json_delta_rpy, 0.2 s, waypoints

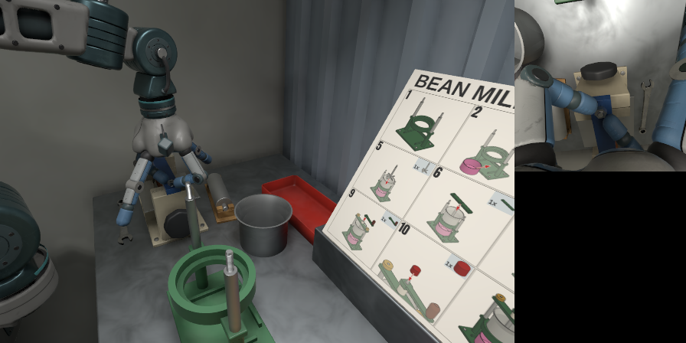R 483 -2 114, 0 0 -100, -55 84 0, 17, tips 0 -18 127, 122 0 139, 0 18 127, -123 0 139. Base. Camera 366 -527 431, 45 75 -48, 85 -52 -2

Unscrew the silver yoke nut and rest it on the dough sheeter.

{"arm": {"position": {"x": 0.0, "y": 0.0, "z": -0.1}, "rotation": {"roll": 0.0, "pitch": 0.0, "yaw": -28.5}, "grip": 0.11, "thumb": {"thumb_x": 0.0, "thumb_y": 0.4, "thumb_z": 0.0}, "index": {"index_x": 0.8, "index_y": 0.0, "index_z": -0.8}, "middle": {"middle_x": 0.0, "middle_y": -0.3, "middle_z": -0.2}, "ring": {"ring_x": 0.1, "ring_y": 0.0, "ring_z": 0.1}}}
